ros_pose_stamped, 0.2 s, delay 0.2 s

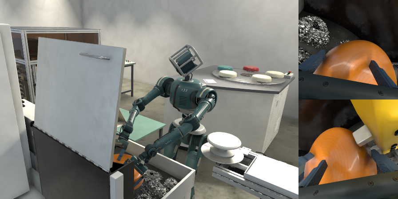R 712 34 924, 68 27 -68, 2 -93 -36, 110. L 745 226 902, 68 -18 -71, 28 -83 48, 110. Base. Camera 1360 1134 1747, -61 -73 -32, -77 63 3
right_pose: {position: {x: 0.7124, y: 0.0337, z: 0.9241}, orientation: {x: -0.914, y: 0.059, z: -0.363, w: 0.172}}
right_gripper: {position: 0.1100}
left_pose: {position: {x: 0.7451, y: 0.2263, z: 0.9021}, orientation: {x: 0.898, y: 0.223, z: 0.332, w: 0.185}}
left_gripper: {position: 0.1100}
base: {forward: 0.0000, left: 0.0000, turn_left: 0.000}

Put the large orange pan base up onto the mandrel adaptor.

right_pose: {position: {x: 0.7108, y: 0.0380, z: 0.9104}, orientation: {x: -0.903, y: 0.073, z: -0.355, w: 0.231}}
left_pose: {position: {x: 0.7460, y: 0.2071, z: 0.9014}, orientation: {x: 0.906, y: 0.211, z: 0.331, w: 0.159}}
base: {forward: -0.0001, left: 0.0001, turn_left: 0.000}
